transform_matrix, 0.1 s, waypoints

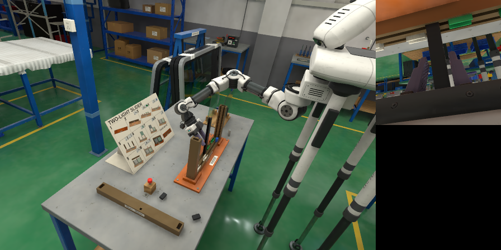R 604 173 117, -71 -2 -71, 3 -100 0, 35. Base. Camera 302 1083 804, 35 -77 -53, -88 -46 9
matrix: 0.708 0.028 -0.705 0.604 0.022 -1.000 -0.017 0.173 -0.705 -0.004 -0.709 0.117; gripper: 0.035
base: 0.000 0.000 0.000

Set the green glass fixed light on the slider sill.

matrix: 0.704 0.023 -0.710 0.609 0.021 -1.000 -0.012 0.175 -0.710 -0.007 -0.704 0.122
